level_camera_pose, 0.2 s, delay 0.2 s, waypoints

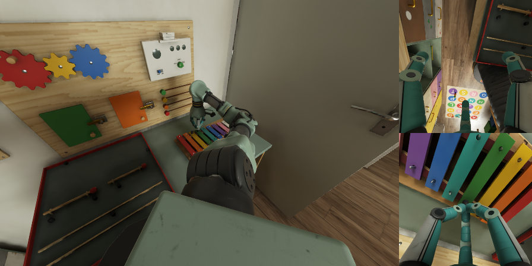R -8 511 629, 0 100 0, -82 0 -57, 0, tips 0 -7 146, 7 4 146, -6 4 146. L -565 301 -51, 0 100 0, 27 0 96, 142, tips 0 82 147, 71 -41 147, -71 -41 147. Base. Head -75 41. Camera 591, 0 66 75, 100 0 0
R498628407500600500418500443000t500500500i500500500m500500500 L359575237500600500527500596142t500500500i500500500m500500500 B500500500 E500500

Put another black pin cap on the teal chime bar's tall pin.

R498626407499600500418500443000t500507496i490494494m510494494 B500500499 E501500
